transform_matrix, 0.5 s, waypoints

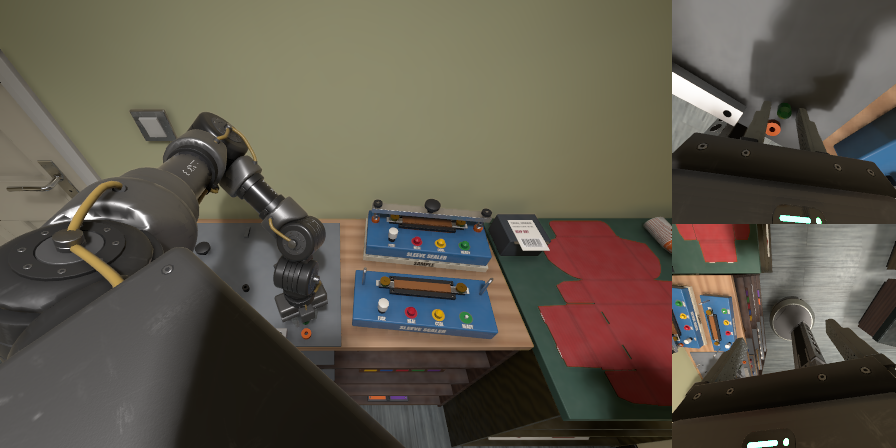R 370 -290 1365, 0 0 -100, -61 -79 0, 110. L 301 309 878, 0 0 -100, 90 -44 0, 36. Head 40 49. Camera 111 50 1594, 51 42 -75, 64 -77 0
right matrix: 0.794 -0.608 0.000 0.370 -0.608 -0.794 -0.001 -0.290 0.001 0.001 -1.000 1.365; gripper: 0.110
left matrix: 0.441 0.897 -0.003 0.301 0.897 -0.441 -0.004 0.309 -0.005 -0.001 -1.000 0.878; gripper: 0.036
head: 0.691 0.851

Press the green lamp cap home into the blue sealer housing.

left matrix: 0.442 0.897 0.003 0.301 0.897 -0.442 0.001 0.309 0.002 0.002 -1.000 0.874; gripper: 0.013
